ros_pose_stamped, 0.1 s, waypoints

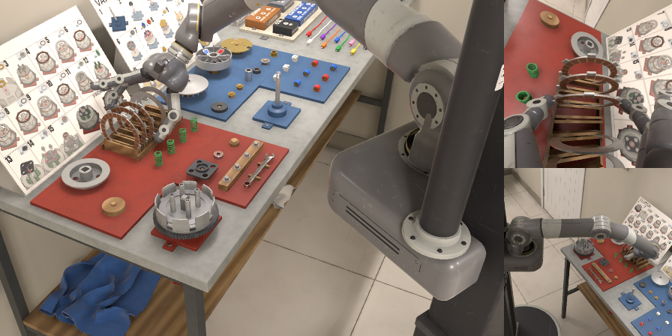R 764 231 75, -4 71 -70, 81 44 39, 119, tips 0 -73 175, 30 121 160, 0 69 178, -30 124 157. Base. Camera -388 689 862, 65 -45 -61, -57 -82 1
pose: {position: {x: 0.7642, y: 0.2307, z: 0.0747}, orientation: {x: -0.412, y: -0.826, z: -0.334, w: 0.191}}
gripper: {position: 0.1191}
thumb: {thumb_x: 0.0000, thumb_y: -0.0733, thumb_z: 0.1755}
index: {index_x: 0.0303, index_y: 0.1211, index_z: 0.1602}
middle: {middle_x: 0.0000, middle_y: 0.0691, middle_z: 0.1778}
ring: {ring_x: -0.0303, ring_y: 0.1243, ring_z: 0.1571}
base: {forward: 0.0000, left: 0.0000, turn_left: 0.000}

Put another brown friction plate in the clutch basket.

pose: {position: {x: 0.7644, y: 0.2300, z: 0.0750}, orientation: {x: -0.412, y: -0.826, z: -0.334, w: 0.191}}
gripper: {position: 0.1024}
thumb: {thumb_x: 0.0000, thumb_y: -0.0646, thumb_z: 0.1775}
index: {index_x: 0.0303, index_y: 0.1201, index_z: 0.1612}
middle: {middle_x: 0.0000, middle_y: 0.0541, middle_z: 0.1797}
ring: {ring_x: -0.0303, ring_y: 0.1173, ring_z: 0.1631}
